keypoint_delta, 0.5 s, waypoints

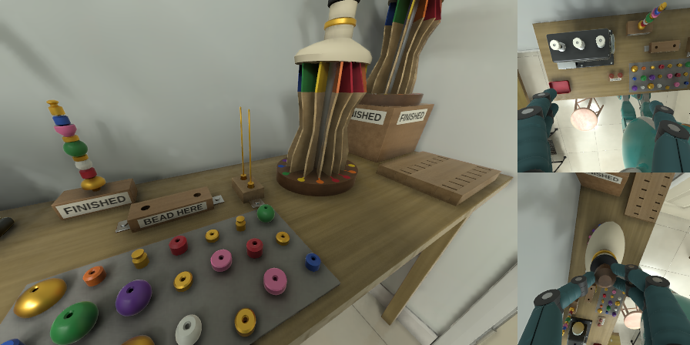R 144 -163 395, 0 100 0, 69 0 -72, 21, tips 0 -19 145, 12 18 146, -12 19 147. L -382 -155 31, 0 100 1, 95 0 33, 126, tips 0 75 145, 12 -74 147, -12 -74 147. Base. Head -19 27. Camera 971, 0 45 89, 100 0 0

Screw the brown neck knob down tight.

R500499500517500493480500507t500531483i500478490m500471486 L500500499 B500500500 E500499
